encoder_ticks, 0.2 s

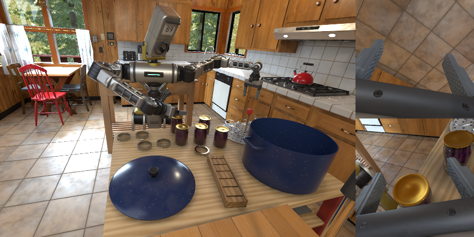R joints 100 7 -120 80 9 62 -110, 336 135 146, -64 70 -32, 74 67 -1, 88. L joints 70 133 -80 79 -76 89 -110, 30 696 145, -1 0 -100, -84 -55 0, 85. Torso joints 397. Base. Camera 1197 34 482, -91 11 -41, 9 99 5
3189,2130,678,2954,2150,2749,797,88,2850,3561,1141,2945,1178,3056,798,85,397,0,0,2048

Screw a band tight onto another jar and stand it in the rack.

3240,2258,660,3200,2174,2459,813,88,2838,3578,1157,3045,1185,3046,897,85,398,0,0,2048
